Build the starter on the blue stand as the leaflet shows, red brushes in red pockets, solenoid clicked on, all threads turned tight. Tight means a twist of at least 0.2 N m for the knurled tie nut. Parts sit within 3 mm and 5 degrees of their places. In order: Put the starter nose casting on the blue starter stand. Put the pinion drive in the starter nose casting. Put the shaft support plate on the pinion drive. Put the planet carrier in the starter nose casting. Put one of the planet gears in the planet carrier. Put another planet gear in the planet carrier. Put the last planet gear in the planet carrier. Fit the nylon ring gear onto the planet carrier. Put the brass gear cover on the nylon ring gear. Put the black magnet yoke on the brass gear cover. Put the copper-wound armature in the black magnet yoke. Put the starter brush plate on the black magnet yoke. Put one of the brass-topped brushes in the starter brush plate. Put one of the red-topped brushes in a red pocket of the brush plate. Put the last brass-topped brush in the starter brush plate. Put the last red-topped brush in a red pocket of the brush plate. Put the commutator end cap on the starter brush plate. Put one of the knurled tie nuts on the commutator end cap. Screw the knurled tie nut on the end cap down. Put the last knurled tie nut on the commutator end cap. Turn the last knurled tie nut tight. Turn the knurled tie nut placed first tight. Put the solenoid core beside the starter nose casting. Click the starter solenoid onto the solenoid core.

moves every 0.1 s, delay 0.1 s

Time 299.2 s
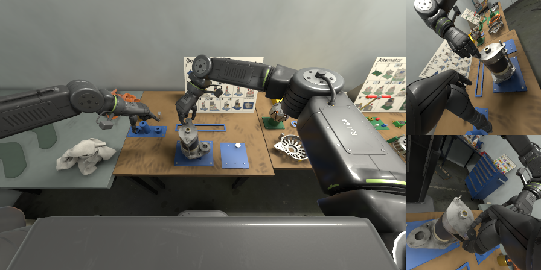C556 R483602337500600500422500437019t512517605i513561605m506537562r492533555l482533550e559549311 L443600331500600500417499444059t513509604i513413604m505463562r492466555l482467550e373542266 E500556

R501499500500520500500i500496500
R501499500501540500500t500502499i500499500e530488496
R501499499501554500500t501506498i501496499r500500499l500500499
R502498498500558501500t501511497i501491498m500500497r500500498l500500498e528463492
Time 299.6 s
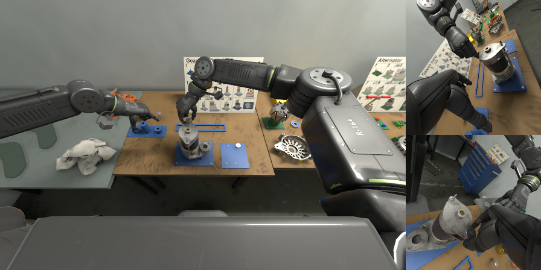C556 R483602338501600501411501455014t512521605i513557605m506537562r492533555l482533550e564548310 L443600330500600500417500444059t513509604i513413604m505463562r492466555l482467550e373542265 E500556

R501498498500555502500t502514497i502488497r500500497l501500498
R500498498500550502500l501500498
R501498498500547501500i502488497m500500497r500500498l501500498e486444491
R501499497500544501500t504514497r500500498e486466495
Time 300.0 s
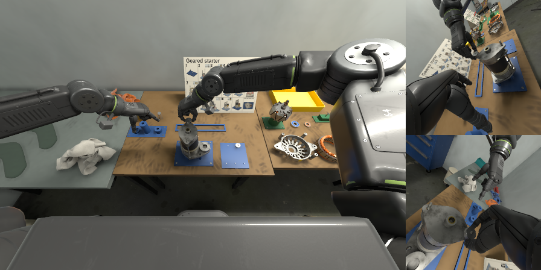C556 R483602338501600500402501521011t510522604i513555605m506537559r492533553l482533548e570532308 L443600330500600500417499444059t513509604i513413604m505463562r492466555l482467550e373542266 E500556

R501499498500543500500m500500497r500500498l500500498e492490499
R500499498501547501500m500500497r500500498l500500498
R500498499501553501500t506512497i501487496r500500498
R500498499501558501500e472507507
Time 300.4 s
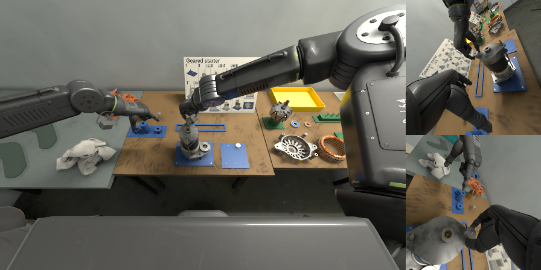C556 R483602338502600499427502568010t509524604i514556605m506537556r492533551l482533546e566525307 L443600330500600500417499444059t513509604i513413604m505463562r492466555l482467550e373542266 E500556

R500498499501560500500m500500498r499501498l500501498e461501506
R500499499501561499500e450494503
R500498499501560499500e442485497
R500498499502548499500e449484494
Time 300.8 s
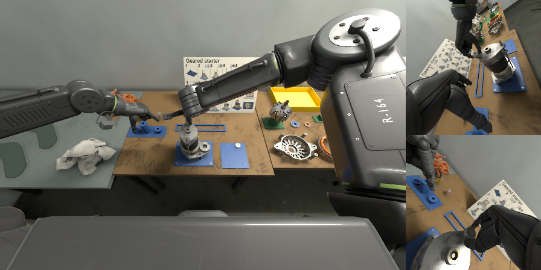C556 R483602338500600498490502599011t511523604i513556605m506537553r492534548l482534544e555526309 L443600331499600500417499444059t513509604i513413604m505463562r492466555l482467550e373542266 E500556

R500498499502528499500t505513496i502488496m500501499r500501499l500501499
R500498500
hold
hold
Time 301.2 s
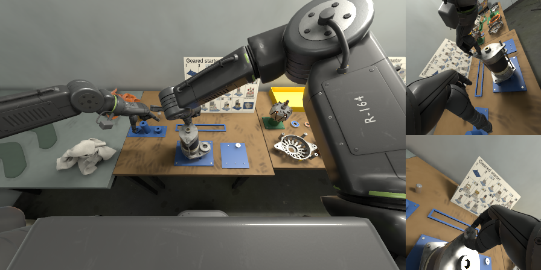C556 R484602338500600499532501595011t511523604i513556605m506538552r491535547l482535543e543522308 L443600331500600500417499444059t513509604i513413604m505463562r492466555l482467550e373542266 E500556

Ri501489497r500501500
Rt502506499i500495499
Rt499500500i500501500r500499500
Rt500499500r500499500
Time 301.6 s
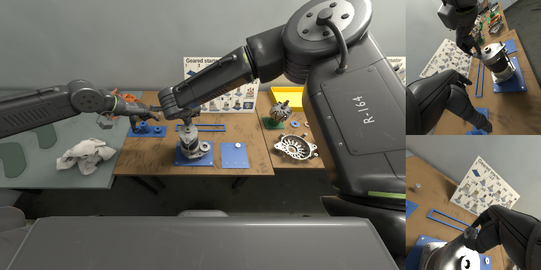C556 R483602338500600499532501595012t511522604i513556605m506538552r492535547l482535543e542522308 L443600331500600500417499444059t513509604i513413604m505463562r492466555l482467550e373542266 E500556

Rt501498500i501501500
Rt501498500i500502500
Rt501498500i500503500
Rt501498500i500502500
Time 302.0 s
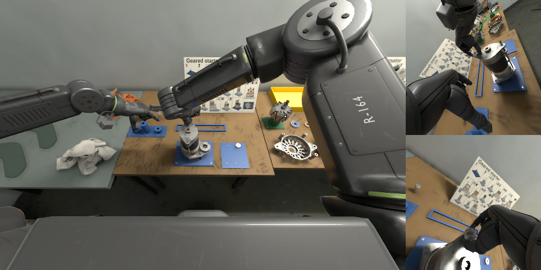C556 R483602338500600500532500595016t510519604i513558605m506538552r492534547l482535543e543522308 L443600331500600500417500444059t513509604i513413604m505463562r492466555l482467550e373542266 E500556

Rm500500501
Ri500501500m500499504r500500503l500499501
Rt501499500m500498506l500498505
R501500499500487500500m500498506r500499506l500499503
R501500499500467500500t501500500m500500505l500499502
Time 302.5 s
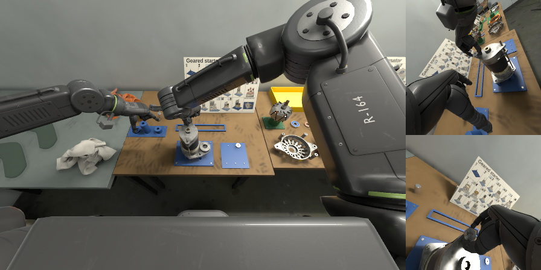C556 R483602338500600500532500595018t511518604i513560605m506537556r492534549l482534544e543522308 L443600331500600500417500444059t513509604i513413604m505463562r492466555l482467550e373542266 E500556

R501499498499451500500i500501500m500501504r500500502l501499502e547513505
R501499498500443500500r500500502l501499503e556520504
R502499499500440501500l501499502
R501499499500440501500r500500502l500500502
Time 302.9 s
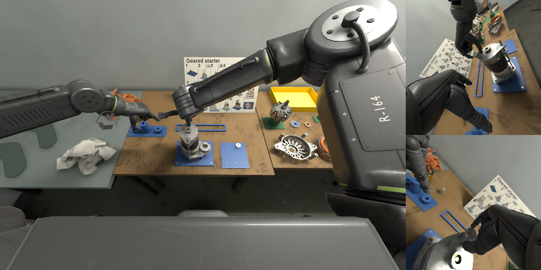C556 R483602338501600499483501599019t512517604i513561605m506537561r492534553l482532548e555524309 L443600331500600500417500444059t513509604i513413604m505463562r492466555l482467550e373542266 E500556

R501499498500442501500m500500501e528499495
R500499498500446501500
R500498499500450502500
R500497501501453502500
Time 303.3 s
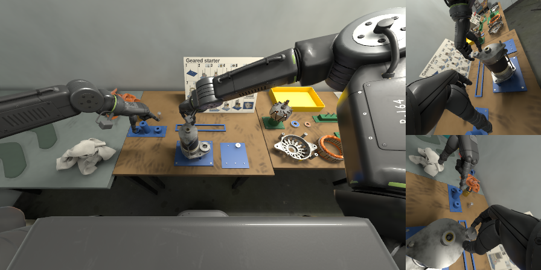C556 R483602337503600499423503564019t512518604i513561605m506537562r492534555l482532550e566525307 L443600331500600500417500444059t513509604i513413604m505463562r492466555l482467550e373542266 E500556

R501498501500453502500
R501499500500451502500
R501500498499446501500e492550508
R501499498499442501500
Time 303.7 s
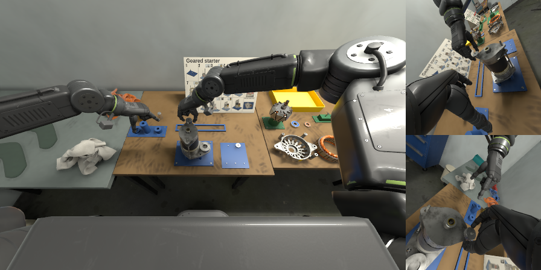C556 R483602338502600500401502511019t512518604i513561605m506537562r492534555l482532550e571537308 L443600331500600500417500444059t513509604i513413604m505463562r492466555l482467550e373542266 E500556

R500499497499440501500
R500499497499450501500e463519506
R500499498500470501500
hold
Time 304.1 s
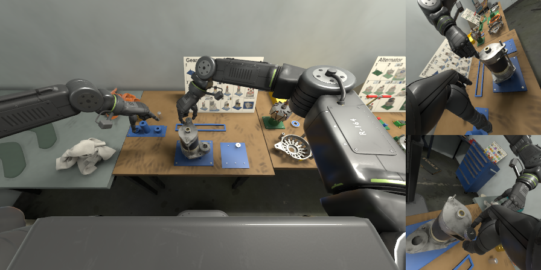C556 R483602338500600500416500445019t512518604i513561605m506537562r492534555l482532550e562549311 L443599330500600500417500444059t513509604i513413604m505463562r492466555l482467550e373542265 E500556

hold
hold
hold
R501500499t500505500i499496500
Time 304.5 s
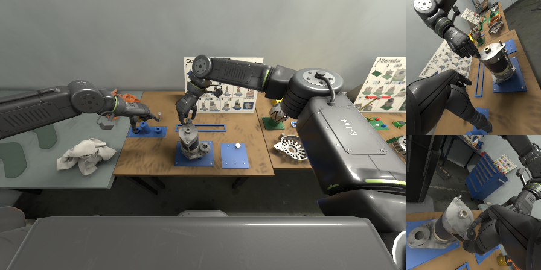C556 R483602338500600500423500437019t512518604i513561605m506537562r492534555l482532550e559549311 L443600330500600500417499444059t513509604i513413604m505463562r492466555l482467550e373542266 E500556

hold
Ri500496500
Rt500499500i500495500
Rt501504499i501497499
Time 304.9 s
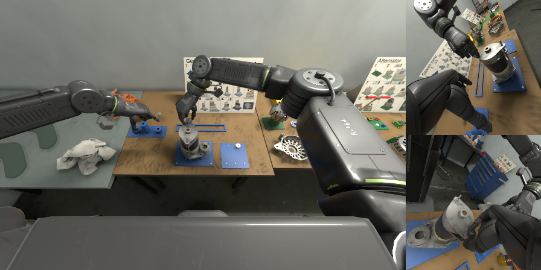C556 R483602338500600500422500437014t512521605i512558605m506537562r492534555l482532550e559549311 L443600330500600500417500444059t513509604i513413604m505463562r492466555l482467550e373542266 E500556

Rt501509498i501493498m500500498r500500498l500501499
Rt502514497i502489497m500500497l501500498
Rr500500497
R501499499500511500500t501514496i501489497m500500497l501500498
R501499499500530500500r500500498l500500498
